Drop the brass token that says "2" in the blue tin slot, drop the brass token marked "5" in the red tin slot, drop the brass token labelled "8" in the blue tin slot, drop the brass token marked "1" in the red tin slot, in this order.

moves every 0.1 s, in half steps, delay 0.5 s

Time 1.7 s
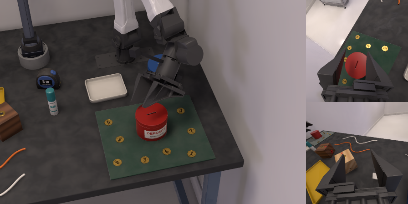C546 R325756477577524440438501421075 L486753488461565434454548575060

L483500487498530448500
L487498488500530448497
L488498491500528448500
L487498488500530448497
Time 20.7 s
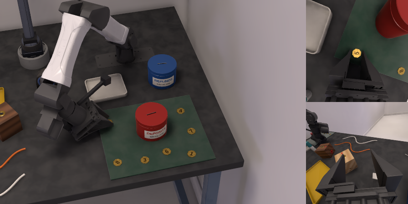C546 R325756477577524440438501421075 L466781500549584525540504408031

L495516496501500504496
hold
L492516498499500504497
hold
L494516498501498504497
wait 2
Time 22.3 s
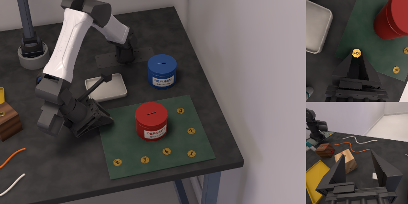C546 R325756477576524440438501421075 L468776499545587521545498411023

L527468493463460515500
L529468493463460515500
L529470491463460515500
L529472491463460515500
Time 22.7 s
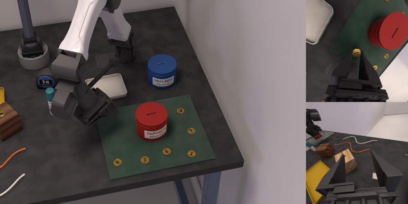C546 R325756477576524440438501421075 L472768498535593510563484424023

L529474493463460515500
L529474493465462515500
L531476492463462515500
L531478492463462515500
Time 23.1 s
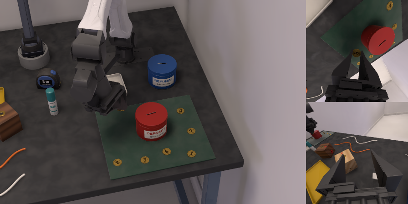C546 R325756477577524440438501421075 L478762496526596493582474449023

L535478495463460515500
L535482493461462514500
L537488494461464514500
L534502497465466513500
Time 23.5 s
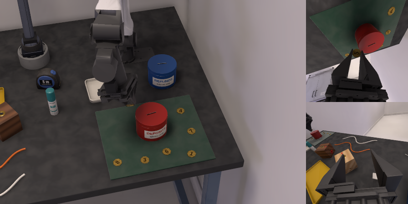C546 R325756477576524440438501421075 L484757494521595475595474481023

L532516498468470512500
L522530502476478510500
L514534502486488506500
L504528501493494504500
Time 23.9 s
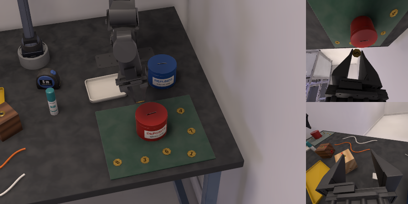C546 R325756477577524440438501421075 L491753492521588457598483512023

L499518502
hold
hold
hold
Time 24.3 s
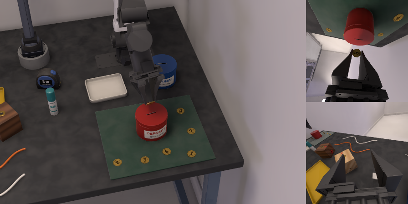C546 R325756477577524440438501421075 L497756492525579444594495534023

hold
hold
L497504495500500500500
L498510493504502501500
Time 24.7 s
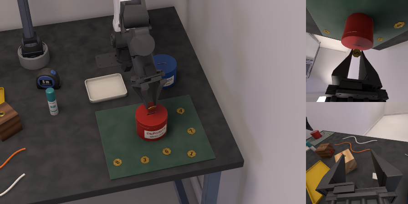C546 R325756477576524440438501421075 L497760493525578443593497537023

L500512494
L499506496
L501500496500500500500
hold
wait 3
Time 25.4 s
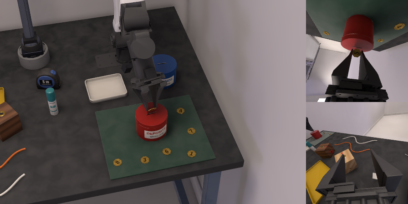C546 R325756477577524440438501421075 L497762492524579444593497536023

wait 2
L501500498500500500500
hold
L499502496502500501500
L499504496
L499506498502500501500
L501506498502500501500
L501506498
hold
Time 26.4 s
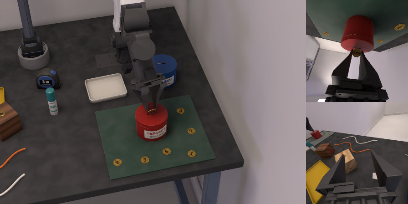C546 R325756477576524440438501421075 L497763492525580445593496536023

hold
hold
hold
L500504500502500501513
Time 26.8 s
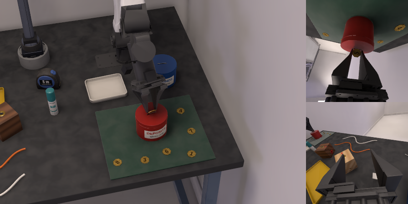C546 R325756477576524440438501421075 L497764492524580446593496536023

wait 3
L500500500
L499496502
L498494501
hold
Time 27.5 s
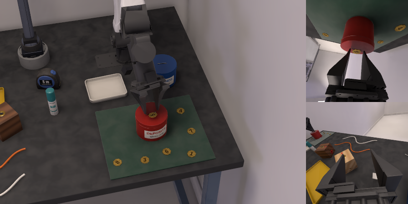C546 R325756477576524440438501421075 L497764492524581446593496536036

hold
hold
L498492499501496504500
L496488499503492513500
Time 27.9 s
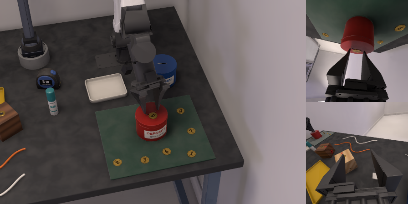C546 R325756477576524440438501421075 L497764492524581446593496536036

L494490500506484522500
L493494502508476531500
L490496506512470539500
L488496505514466541500
L489494503515462544500
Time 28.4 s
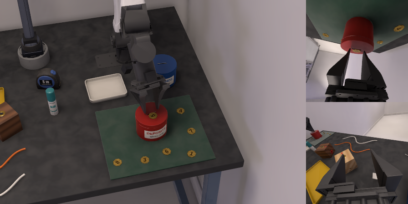C546 R325756477576524440438501421075 L497763492524581447593497537036

L489494501515460544500
L492492500515460544500
L494492500516460542500
L496490499516460540500
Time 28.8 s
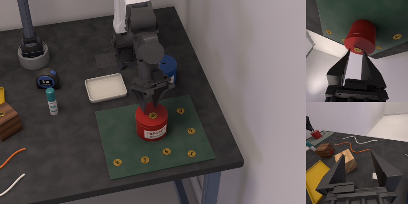C546 R325756477577524440438501421075 L495762492514588454585513550036

L497488497516458540500
L497488495518458540500
L500488494518458540500
L502490492519458538500
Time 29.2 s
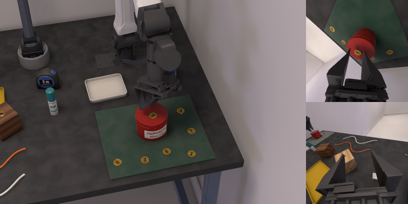C546 R325756477576524440438501421075 L493760493498594465563529573036

L506490491519458538500
L509492488519458536500
L514496485519458536500
L514500487520462534500
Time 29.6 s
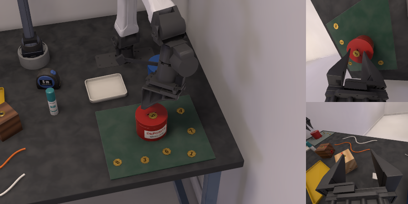C546 R325756477576524440438501421075 L492758493481594473531532590036

L515506490518466532500
L513514489514472525500
L511520491512480518500
L505520495507488512500
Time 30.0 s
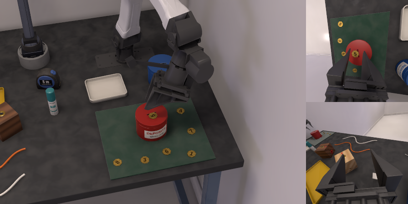C546 R325756477577524440438501421075 L493756491464590476496524597036

L502518499
L500512500
hold
hold
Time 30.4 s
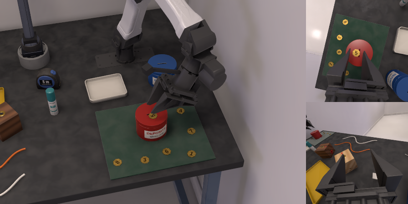C546 R325756477577524440438501421075 L496758489451584477470509595036

hold
hold
L498504501502496501500
hold
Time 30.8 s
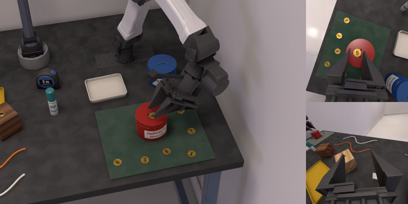C546 R325756477576524440438501421075 L497760488448582477465505594036

L499504504502494501500
L499504502502496501500
L498508501503498503500
L502512501503498503500
L501516498
L498516499505500504500
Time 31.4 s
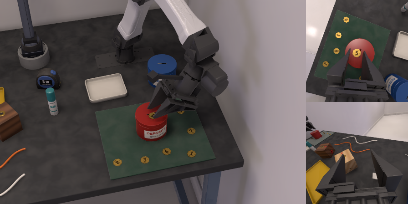C546 R325756477577524440438501421075 L496761489448582477464503593036

L499518502506500502500
L507518504505498497500
L505520504505500497497
hold
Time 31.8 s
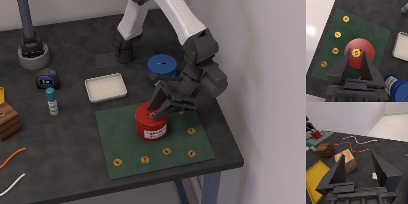C546 R325756477576524440438501421075 L496763489448582477462501593036

L505520504505500497497
hold
hold
L505520505
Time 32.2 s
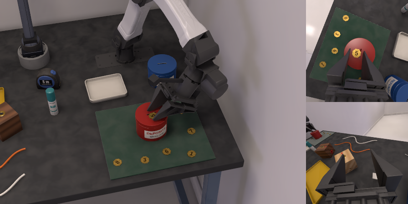C546 R325756477576524440438501421075 L496764489447582478462500593036

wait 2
L503520503507500498497
L505520504505500497496
L507520504
L503520505505502497497
hold
L505520505505500495497
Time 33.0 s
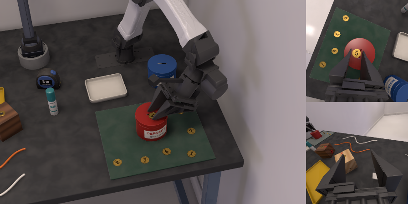C546 R325756477576524440438501421075 L496764489447582478462500593031

hold
L507520506
L507520506505502497496
L503520505505502495509
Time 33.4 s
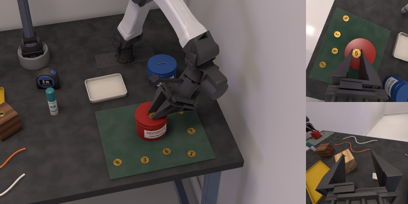C546 R325756477576524440438501421075 L496763489447582478462500593024

hold
hold
hold
hold
L499504504500506494507
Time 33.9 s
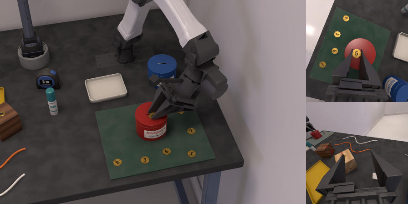C546 R325756477576524440438501421075 L496764489447582478462500592023

L493492502493512488500
L492490506489520480500
L489490509483528472500
L491494512480536468500
L491498512477540465500
L492500512477542463500
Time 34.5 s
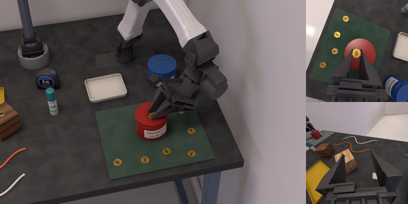C546 R325756477576524440438501421075 L495763489447582478464501593024

L492502512480542461500
L495502511480542461500
L497500510480542461500
L502500507478544461500
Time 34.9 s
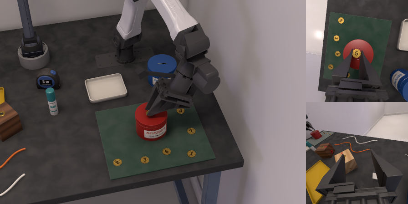C546 R325756477576524440438501421075 L493762490458588478485517597023

L505500505480542459500
L505500504480542459500
L506496502482542458500
L508494500482540458500
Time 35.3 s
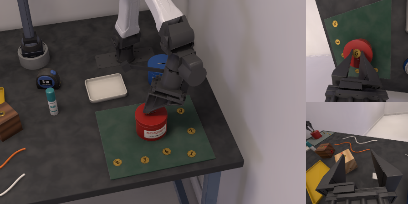C546 R325756477577524440438501421075 L492763493475594475520531593023

L509492498482540458500
L509490496483540456500
L510488494483538456500
L510488494484534458500
